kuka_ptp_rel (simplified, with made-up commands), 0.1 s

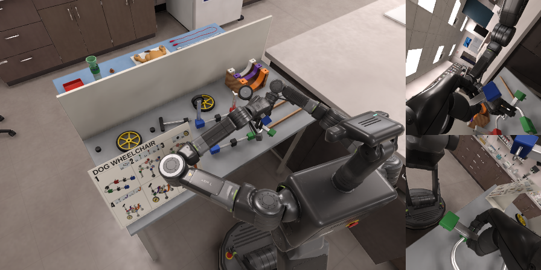R joints 66 18 -60 58 96 -94 -87, 504 -82 124, 0 0 -100, -53 85 0, 15, tips 15 32 124, 23 61 125, 6 61 125, -10 42 56, -22 42 51. L joints 79 45 -72 121 67 -37 1, 444 1 327, 46 -35 -82, -16 88 -46, 14, tips 16 -30 124, 25 -59 126, 7 -60 125, -10 -43 55, -22 -42 51. Torso joints 390. Base. Camera -179 521 1179, 55 -22 -81, -33 -94 3

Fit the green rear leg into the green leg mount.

R: PTP_REL {A1 -0.92, A2 1.42, A3 0.35, A4 3.32, A5 -0.60, A6 1.73, A7 1.02}
R: GRIP(0.3)
L: PTP_REL {A1 -0.67, A2 0.60, A3 -0.03, A4 0.96, A5 -2.08, A6 0.03, A7 0.47}
L: GRIP(0.3)
